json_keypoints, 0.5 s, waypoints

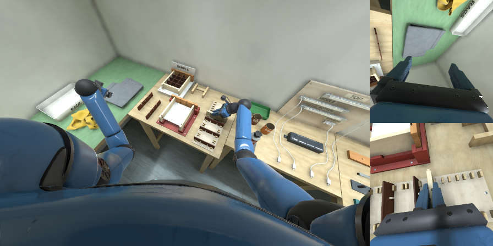R 644 -96 54, 19 62 -76, 96 -29 0, 11. L 530 589 261, 57 48 -67, -5 83 55, 94. Base. Camera 97 13 771, 51 10 -85, 19 -98 0
{"right": {"points": [622.1, -170.2, 145.9, 629.3, -91.5, 54.3, 659.4, -100.6, 54.2]}, "left": {"points": [461.4, 531.8, 341.4, 527.3, 636.4, 292.7, 532.7, 541.5, 229.7]}, "base": [0.0, 0.0, 0.000]}

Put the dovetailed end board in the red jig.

{"right": {"points": [614.1, -149.2, 222.6, 626.9, -72.2, 130.9, 646.1, -78.0, 130.9]}, "base": [0.1, 0.0, 0.000]}
